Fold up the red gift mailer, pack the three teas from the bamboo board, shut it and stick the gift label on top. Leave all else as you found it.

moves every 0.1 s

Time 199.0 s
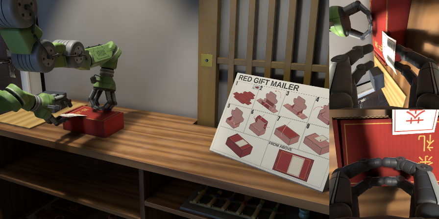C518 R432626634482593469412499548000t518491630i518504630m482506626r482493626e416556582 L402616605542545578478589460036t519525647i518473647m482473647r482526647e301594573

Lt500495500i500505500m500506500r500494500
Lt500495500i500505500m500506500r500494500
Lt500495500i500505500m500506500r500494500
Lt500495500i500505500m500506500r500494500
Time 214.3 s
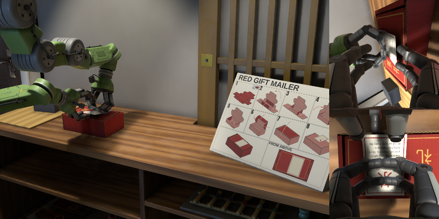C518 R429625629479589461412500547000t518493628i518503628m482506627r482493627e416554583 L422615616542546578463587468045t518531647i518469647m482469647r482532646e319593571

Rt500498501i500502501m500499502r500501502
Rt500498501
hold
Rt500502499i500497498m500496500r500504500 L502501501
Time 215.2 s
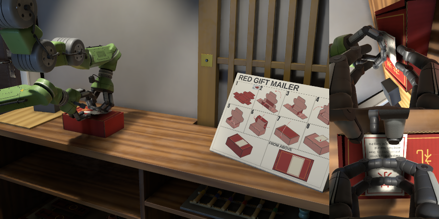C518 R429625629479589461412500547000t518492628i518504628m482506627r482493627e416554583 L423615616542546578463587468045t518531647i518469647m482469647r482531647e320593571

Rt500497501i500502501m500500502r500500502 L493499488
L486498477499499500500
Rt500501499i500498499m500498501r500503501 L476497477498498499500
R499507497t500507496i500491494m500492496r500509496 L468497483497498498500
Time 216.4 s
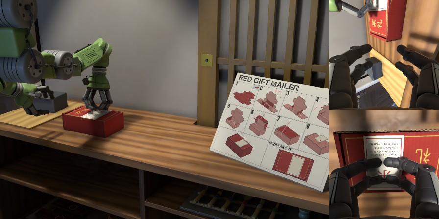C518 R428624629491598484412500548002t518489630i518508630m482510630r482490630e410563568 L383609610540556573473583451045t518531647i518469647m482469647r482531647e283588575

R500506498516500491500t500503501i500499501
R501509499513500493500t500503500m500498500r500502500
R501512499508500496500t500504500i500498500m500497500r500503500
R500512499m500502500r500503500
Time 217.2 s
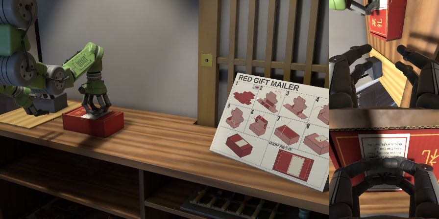C518 R429627629500600500412500548000t518494629i518504629m482506629r482494629e405572556 L383610611539556573473583451045t518531647i518469647m482469647r482531647e283588575

R495492491
R492499487m500484490
R495508490r500515490
R498513496
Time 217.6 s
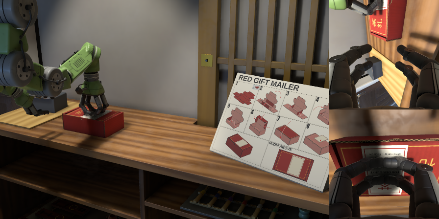C518 R427628625500600500412500547000t519494629i518504629m482506629r482494629e403573552 L383609610539556573473583451045t518531647i518469647m482469647r482531647e283588575

Ri500483489
R500504499r500516490
R500497498t500507496i500489493m500490494r500511494
R498490497t500502498i500495497m500496498r500505498
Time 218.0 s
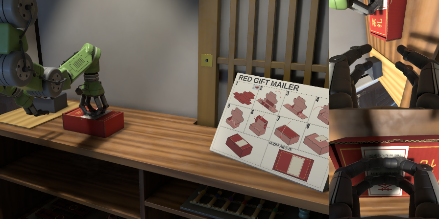C518 R427627625500600500412500548000t519494630i518504630m482506629r482494629e403573552 L383610611539556573473583451045t518531647i518469647m482469647r482531647e283588575

R495491492t500499500i500500499m500499500r500501500
R493497487m500500499
R494507489m500500499r500500499
R498514495i500499499m500499499r500501499
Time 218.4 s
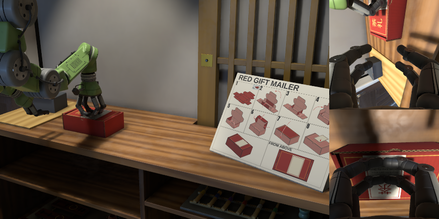C518 R424627621500600500412500548000t519492630i518506630m482507629r482493629e402573548 L383609610539556573473583451045t518531647i518469647m482469647r482531647e283588575

R500512499
hold
Rt500505497i500492496m500493497r500507497
Rt500509495i500486492m500487493r500513493
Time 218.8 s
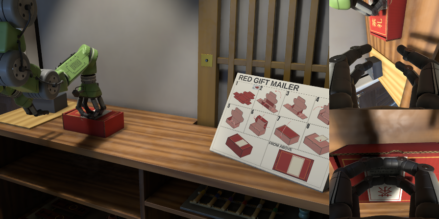C518 R425628621500600501412500548000t519493629i518505629m482506628r482494628e402574548 L383610610539556573473583451045t518531647i518469647m482469647r482531647e283588575

R500505499t500511493i500484489m500484491r500515491
hold
Ri500484490
hold
Rt500511494r500516491
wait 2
R500493499t500508497i500487494m500488495r500513495
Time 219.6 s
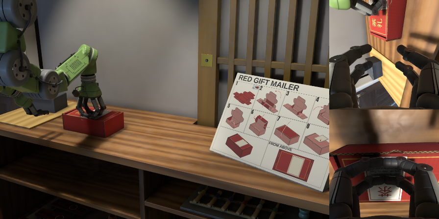C518 R425628621500600501412500548000t519494629i518504629m482506629r482494629e402574548 L383610610539556573473583451045t518531647i518469647m482469647r482531647e283588575

R501480498t500493508i500504506m500504507r500496507e501494502
R505471498501499500500t500472515i500527514m500524513r500476513e502494501
R511470494503498500500t499466513i500537513m500533513r500467513e503493498
R521472489505497499500t499473507i500532509m500531510r500469510e504495492 L500499498
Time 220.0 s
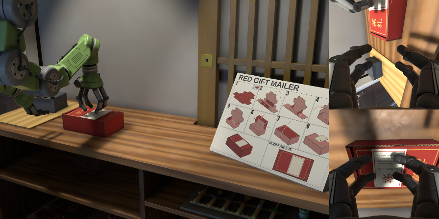C518 R428616620500600504411499546050t519465645i518532644m482530643r482470643e402572547 L383610611539556573473583451045t518531647i518469647m482469647r482531647e283588575

R531473485507495498500i500518503m500519504e505498489
R535475484508495498500r500492501e505500488
R536475484509495499500m500503500r500497500e506499490
R535476484509495499500t500498500e507498490
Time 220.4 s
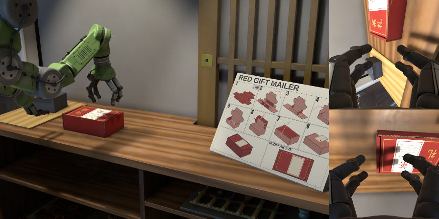C518 R443605613501599517408495538069t518458645i518543646m482543645r482458645e405571542 L383610610539556573473583451045t518531647i518469647m482469647r482531647e283588575

R533477485508495498500
R520486490
R506495496501499499500
hold
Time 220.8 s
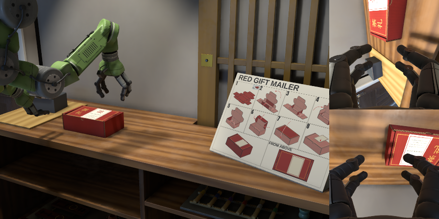C518 R451601610502597522406494534070t518457646i518543646m482543645r482457645e407570540 L383610610539556573473583451045t518531647i518469647m482469647r482531647e283588575

hold
hold
R500499499
hold
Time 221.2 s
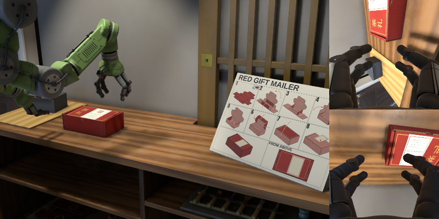C518 R451601610502597522406494535070t518457646i518543646m482543645r482457645e407570540 L383610611539556573473583451045t518531647i518469647m482469647r482531647e283588575

hold
hold
hold
hold
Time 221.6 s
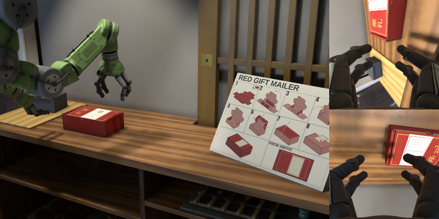C518 R451601610502598522406494535070t518457646i518543646m482543645r482457645e407570540 L383610611539556573473583451045t518531647i518469647m482469647r482531647e283588575

hold
hold
hold
hold
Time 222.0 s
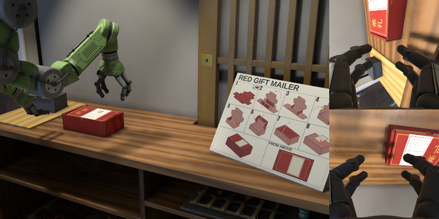C518 R451601610502598522406494535070t518457646i518543646m482543645r482457645e407570540 L383610611539556573473583451045t518531647i518469647m482469647r482531647e283588575

done
